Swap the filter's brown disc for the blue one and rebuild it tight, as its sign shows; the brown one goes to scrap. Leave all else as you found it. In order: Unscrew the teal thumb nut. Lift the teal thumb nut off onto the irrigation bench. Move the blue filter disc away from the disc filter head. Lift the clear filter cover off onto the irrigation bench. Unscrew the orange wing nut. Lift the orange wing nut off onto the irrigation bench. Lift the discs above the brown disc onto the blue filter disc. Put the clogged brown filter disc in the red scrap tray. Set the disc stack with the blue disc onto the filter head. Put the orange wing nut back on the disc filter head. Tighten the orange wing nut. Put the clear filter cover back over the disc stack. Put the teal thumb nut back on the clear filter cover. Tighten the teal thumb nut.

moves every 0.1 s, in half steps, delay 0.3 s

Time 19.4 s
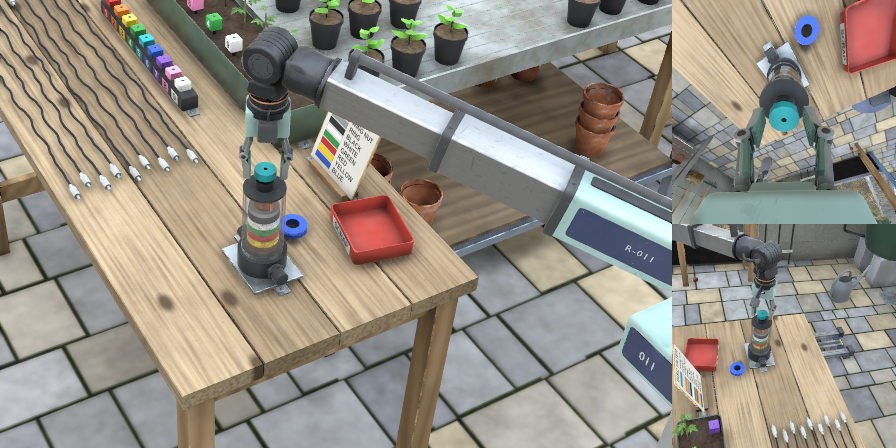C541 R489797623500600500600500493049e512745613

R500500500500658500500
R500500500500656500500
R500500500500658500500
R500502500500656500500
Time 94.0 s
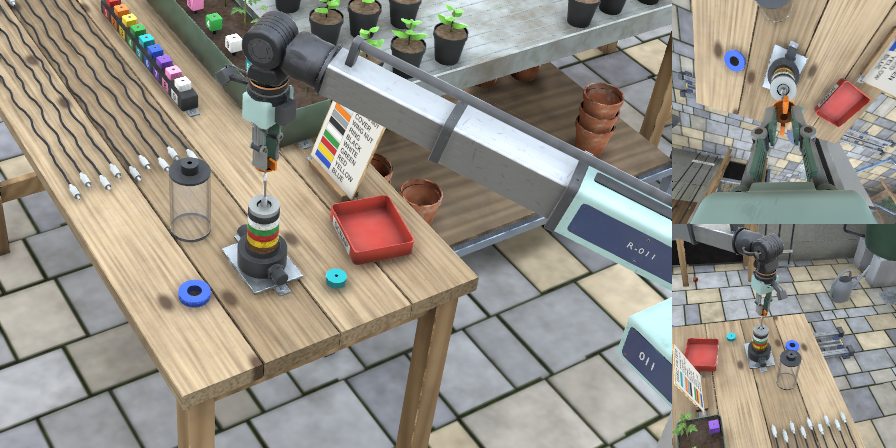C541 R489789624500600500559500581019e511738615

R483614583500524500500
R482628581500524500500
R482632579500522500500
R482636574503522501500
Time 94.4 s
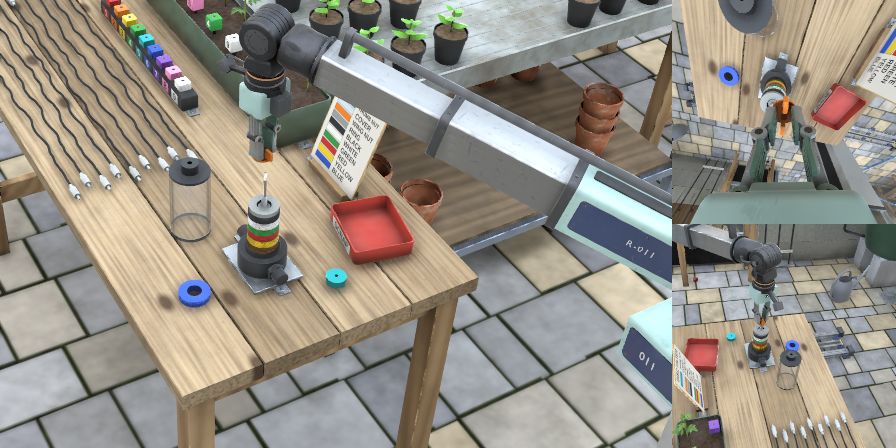C541 R487795634500600500566500575019e509743624

R482636571503520501500
R483636566503518501500
R486630559500514500500
R489614548500512500500
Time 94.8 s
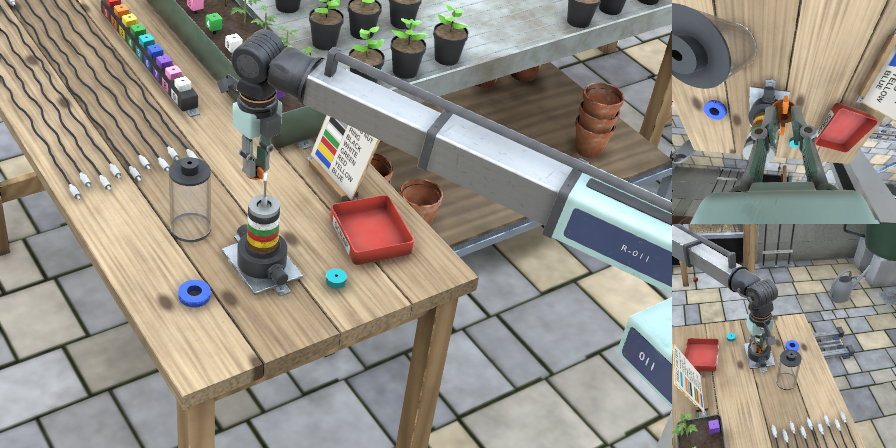C541 R484817648500600499576500565019e506762636

R490592533500508500500
R495566518
R498546508
R499526503
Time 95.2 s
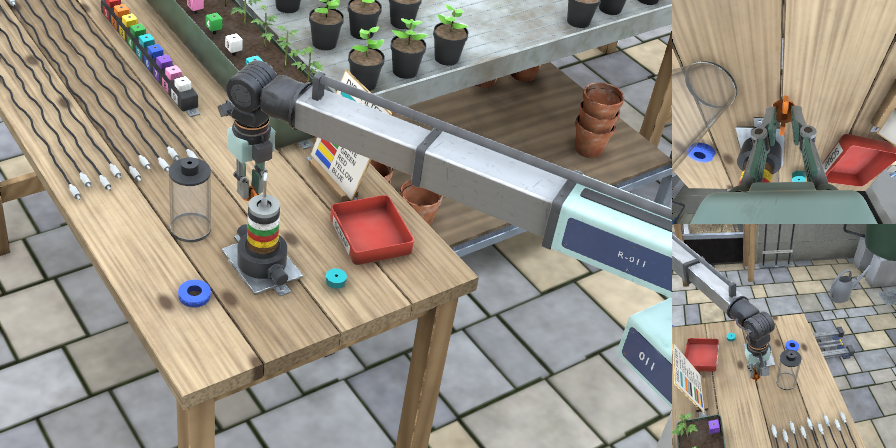C541 R482836657500600500581500559019e503781645

R500512500
hold
R500502500500500500521
hold
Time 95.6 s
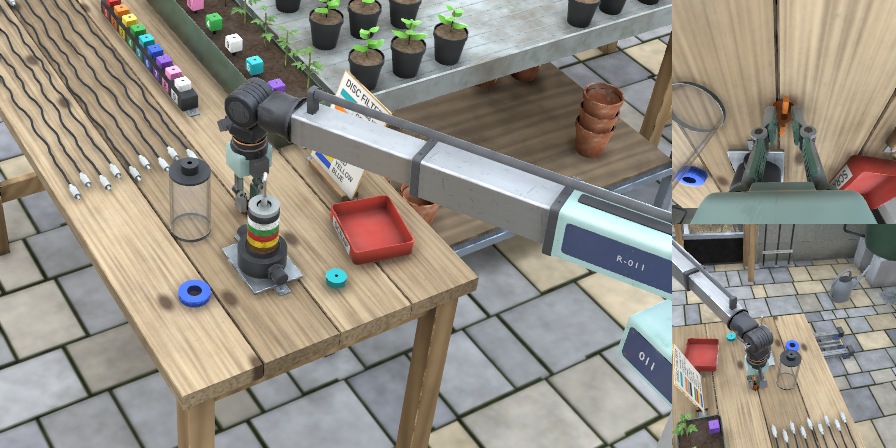C541 R481848660500600500583500556019e502789647

hold
R500500500
hold
hold
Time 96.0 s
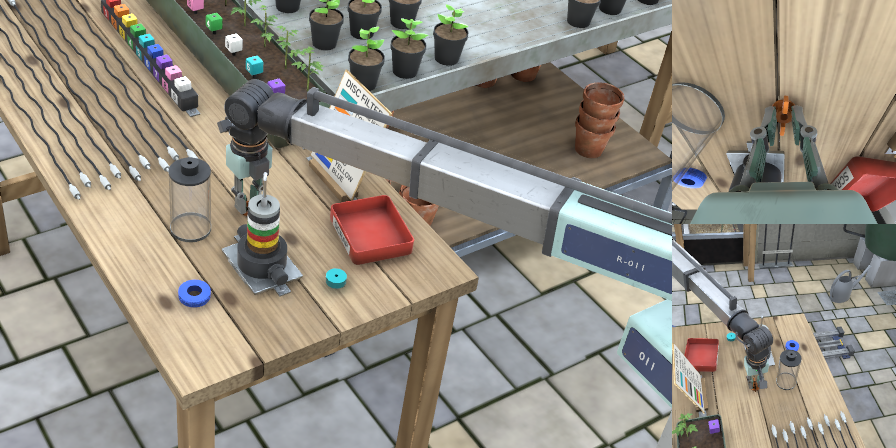C541 R481848660500600500583500556026e502790647

R500474500501502502500
R501444497504504502500
R502404489512508507500
R503376479520512513508
R508362461532516520500
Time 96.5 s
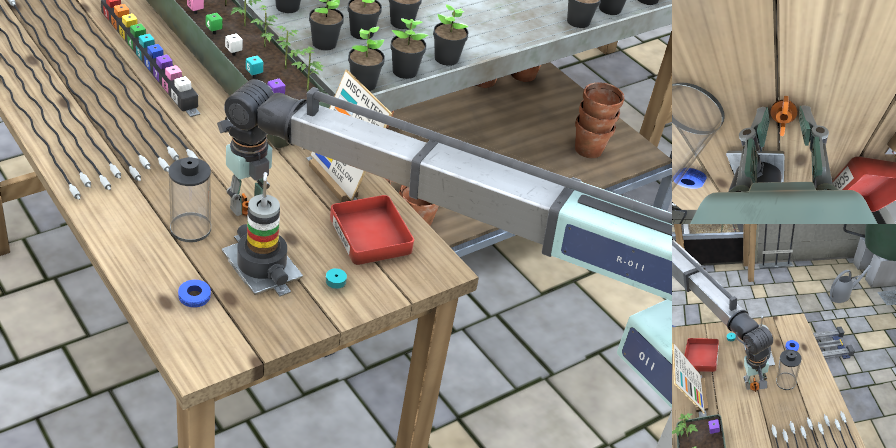C541 R481848660500600500583500556040e502789647

R513360444540518524516
R519372420545518525500
R524388401551518526508
R529414383555516526500
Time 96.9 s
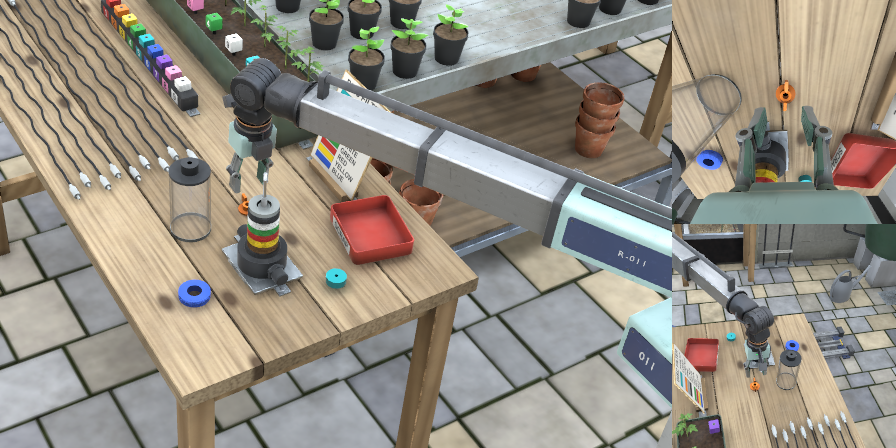C541 R481830657494599510586500551048e506774639

R531442372557516525508
R532482367559516524500
R532520369559514524505
R529562380558514522500
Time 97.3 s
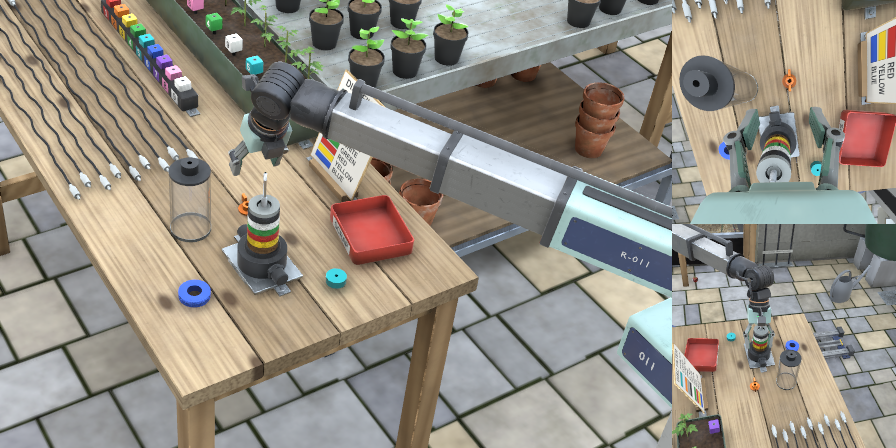C541 R485810643483591538591500542064e517761612

R525592400556512520500
R516608430549510516500
R510606460539508513500
R499580496527506509500
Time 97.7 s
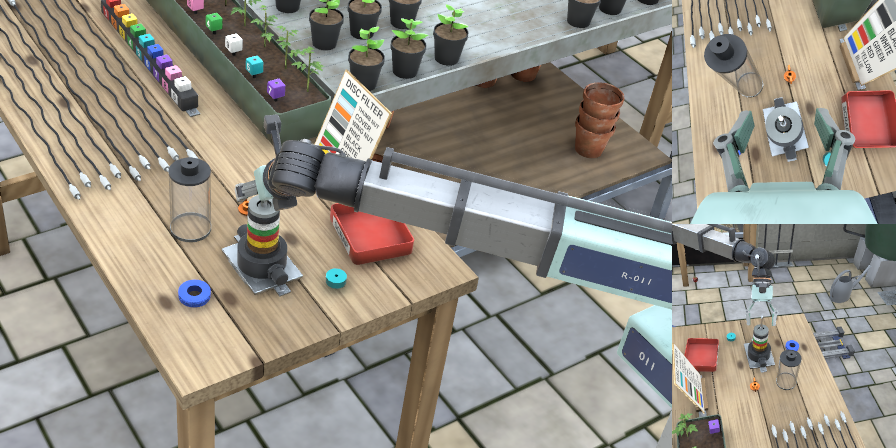C541 R490811621476571567594500534078e528772578

R494552523516504506500
R488528544
R486516552
R489510548
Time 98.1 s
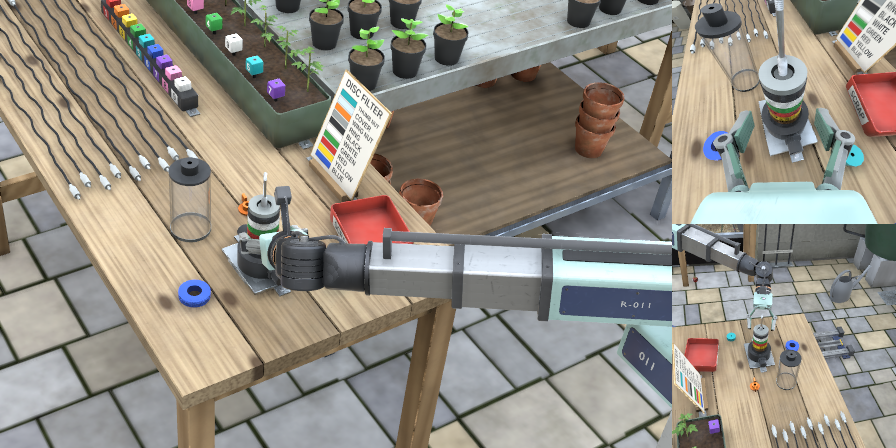C541 R492828612475550583596500529078e531796562

R491506537499500498460
R493504522500500500460
R498502511500500500460
hold
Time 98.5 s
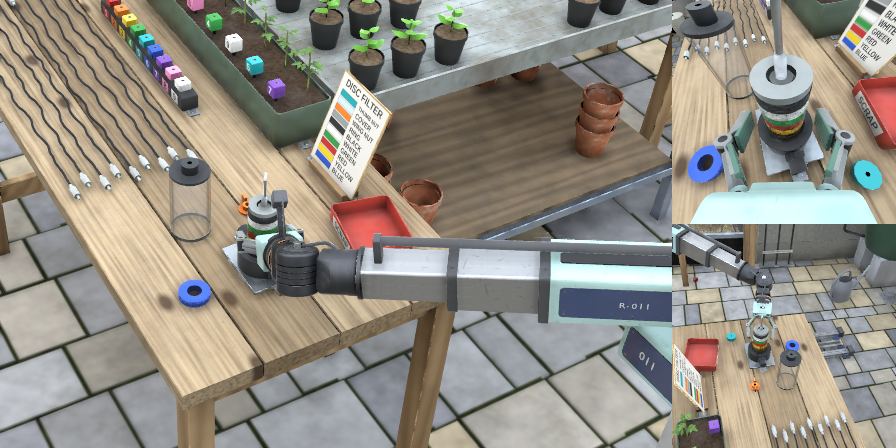C541 R490832620475547585596500528078e529801568

R500500500500500500460
R500500500500500500490
R500500500500500500490
R500500500500500500490
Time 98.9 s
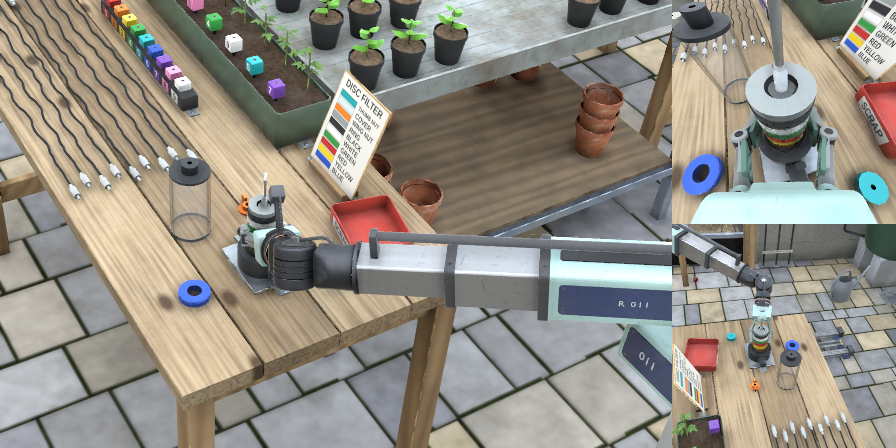C541 R489832623475547585596500528054e528801570

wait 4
R500480500
R500458500
R500426500
R500402500
R500386500
R500378500
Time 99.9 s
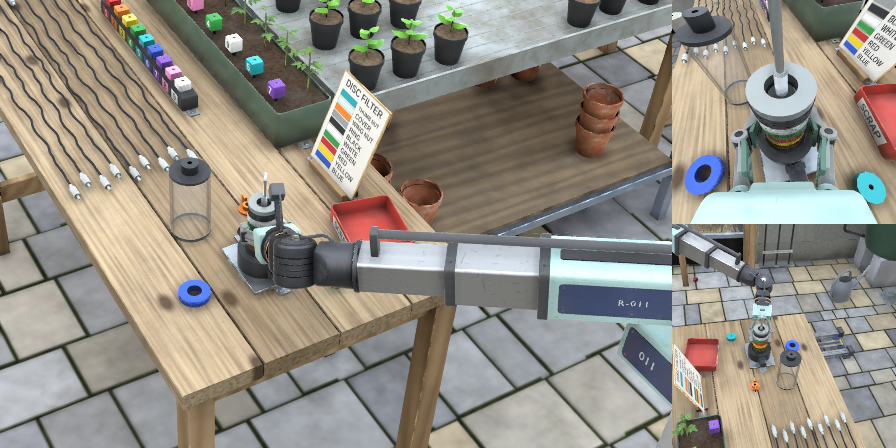C541 R489830623475547585596500528053e528799570

R501372497
R499368496
R498378489
R493398483502498499500
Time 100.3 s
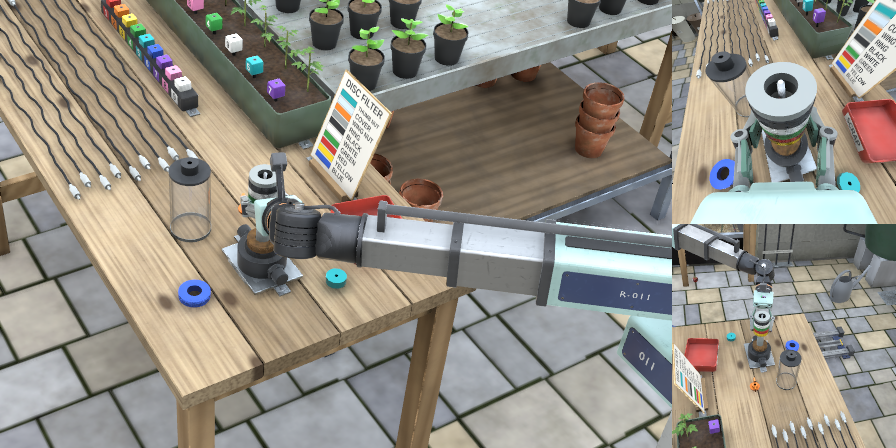C541 R489813622475547585596500528053e528785570

R485436477
R475476469
R459524460
R444562451500498500500
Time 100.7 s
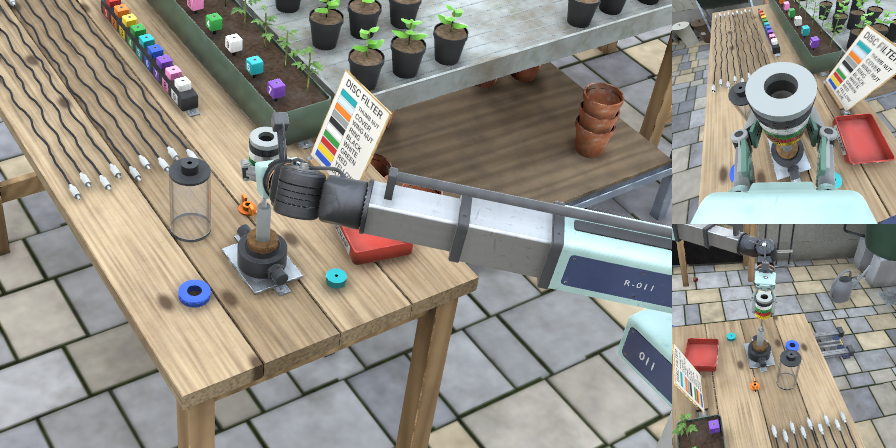C541 R489793621475547585596500528053e528767569

R433592448
R426608448
R422616453498498501500
R419620457498496501500
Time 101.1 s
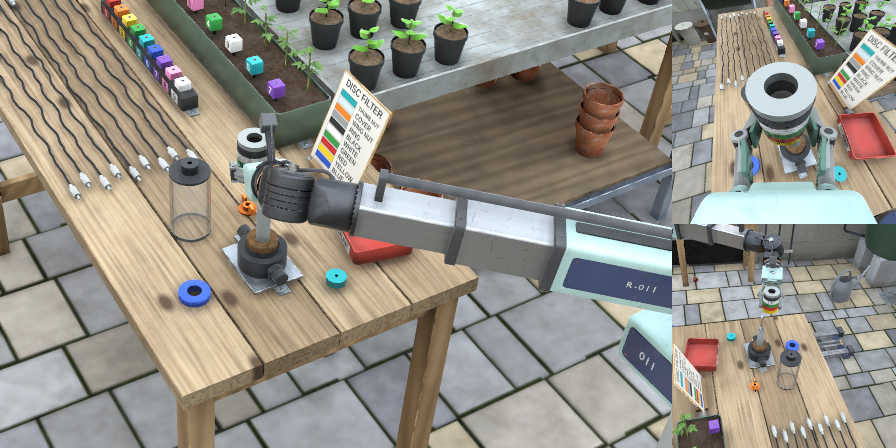C541 R483793615475547585596500529053e522768564

R423620462
R430618467
R450602478500498500500
R470582486
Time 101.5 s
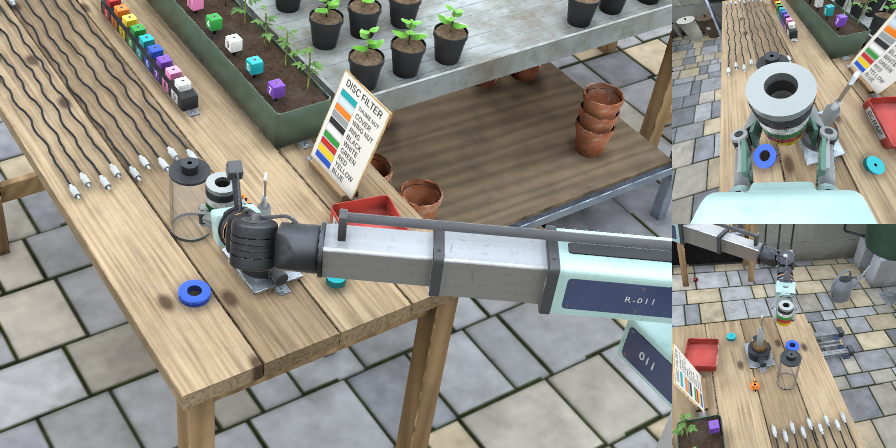C541 R471811607474547584595500530053e511783557

R487554494
R495530496
hold
R499504498
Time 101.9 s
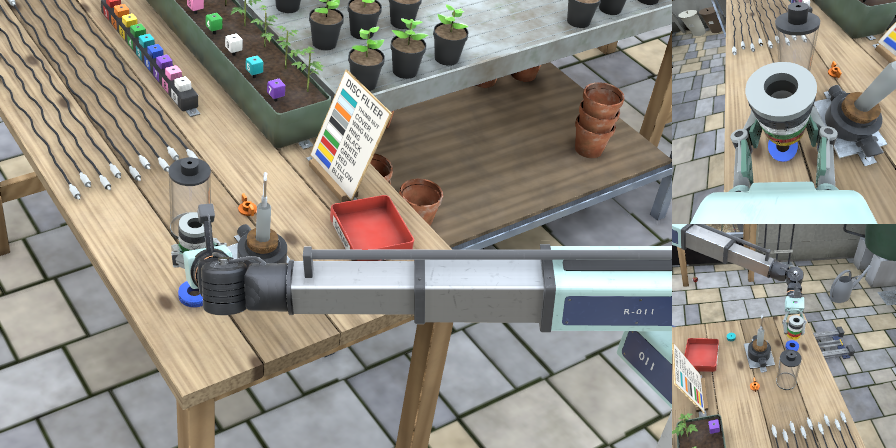C541 R461829603472547584595500531053e501799554

R500500500
hold
hold
hold
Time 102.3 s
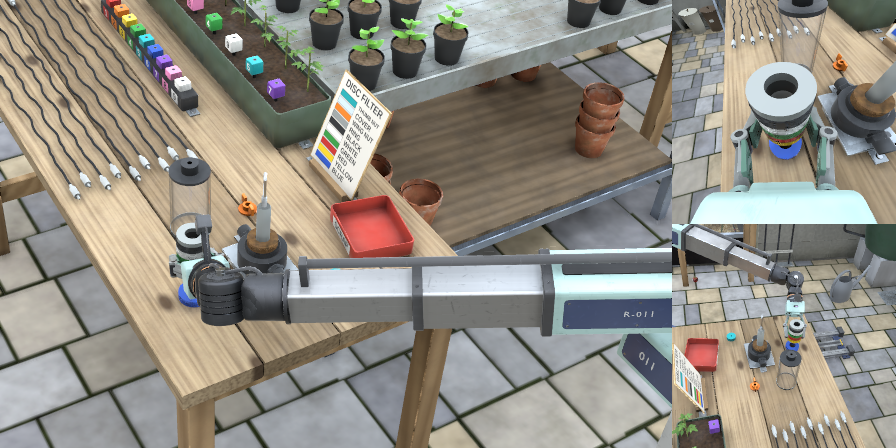C541 R460833602472547584595500531053e501802553

hold
R502520496
R503542491
R504556488
R502556489
R503548493
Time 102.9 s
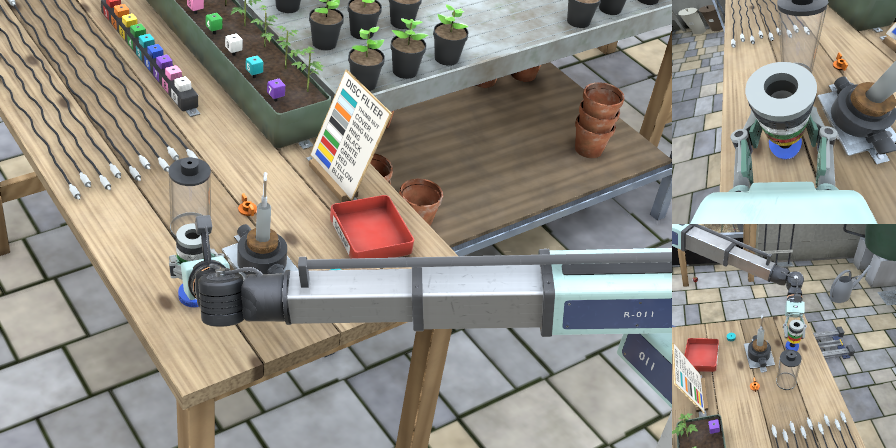C541 R460834602472547584595500531053e501803554

R501538497
R502526499
hold
hold
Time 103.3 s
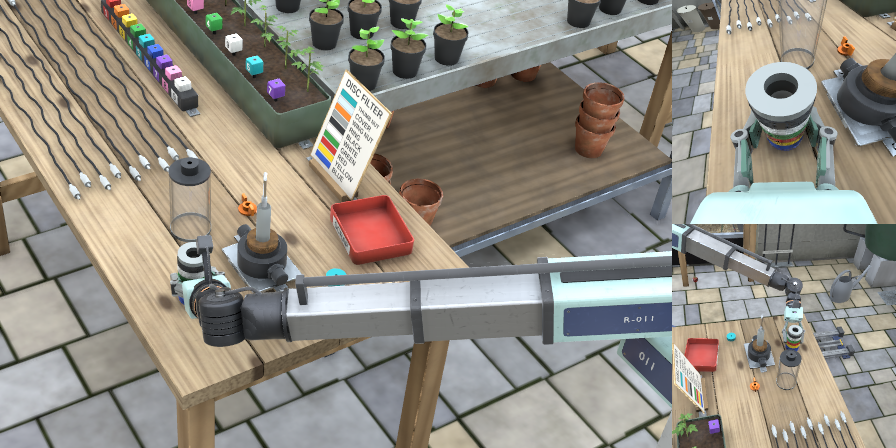C541 R461843600472547584595500531053e501811552

R500502500500500500524
hold
hold
hold
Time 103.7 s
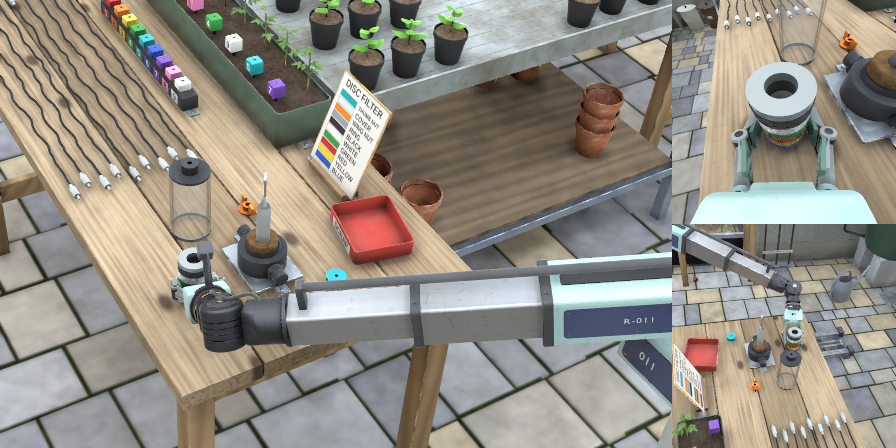C541 R461845600472547584595500532053e501814552

hold
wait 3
R508492480
R516486459
R528480441
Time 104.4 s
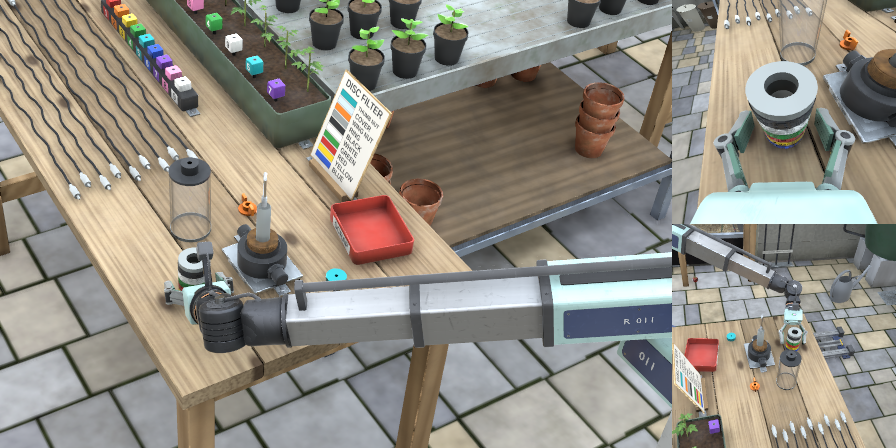C541 R461846600472547584595500532078e501814552

R543476441500502500500
R573468462
R602460491500504500500
R624458529500504500500
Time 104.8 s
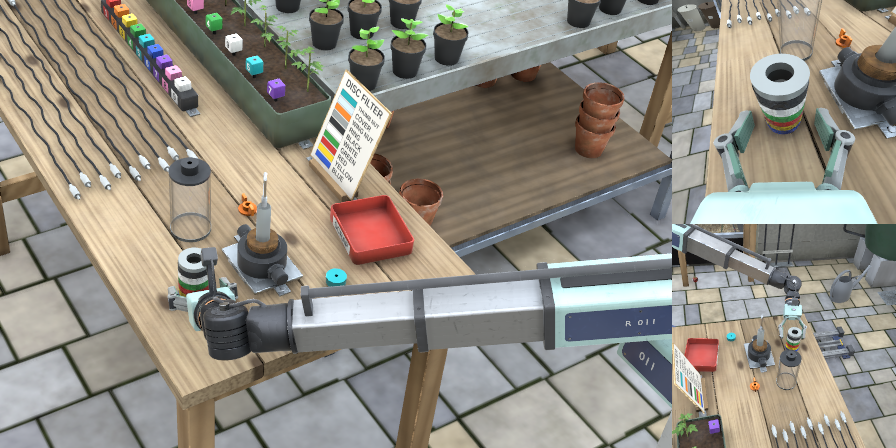C541 R464844594472547584595500532078e503812547

R626460561
R604470590500504500500
R576478605
R537492605
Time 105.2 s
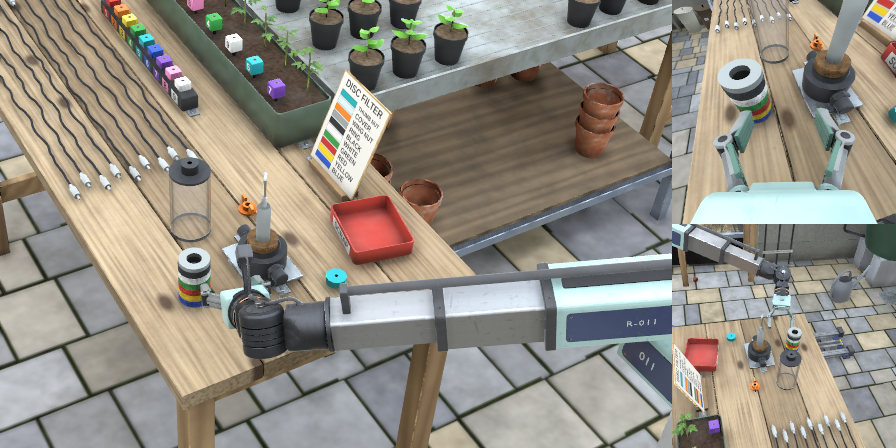C541 R480837593474547584596500530078e517807544

R509500594
R490506580
R484508568
R486508552
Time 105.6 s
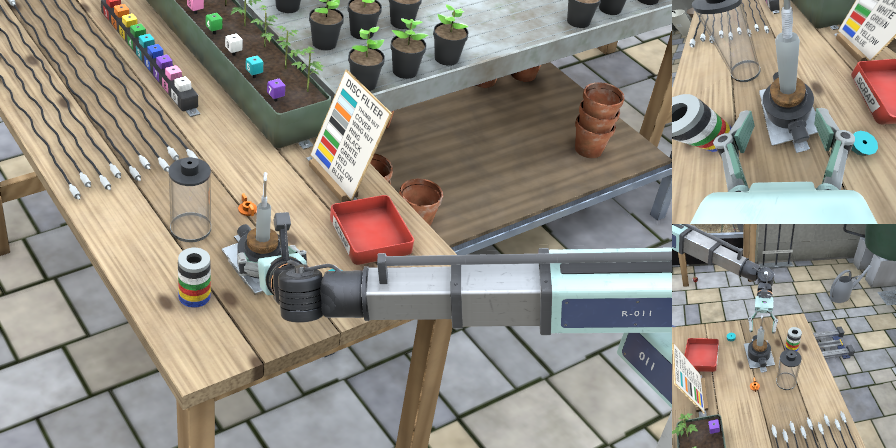C541 R492834610475547585596500528078e531803557

R489506538500500500460
R493504522500500500460
R498502511500500500460
hold
